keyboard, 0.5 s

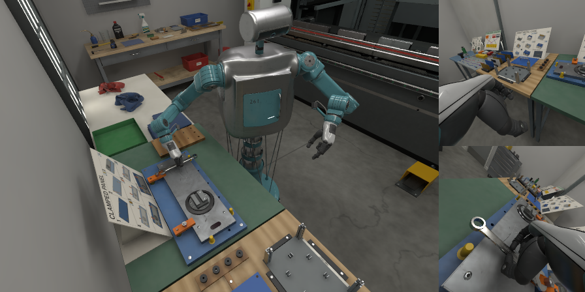R -259 793 800, 2 100 1, 50 0 -86, 4, tips 18 32 107, 19 59 109, 6 44 67. L 352 656 706, -50 87 0, -1 -1 100, 37, tips 15 -11 124, 15 -82 126, 6 -44 74. Base. Camera 828, -4 65 76, 100 7 0

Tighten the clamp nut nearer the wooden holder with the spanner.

R> a8 s8 x4
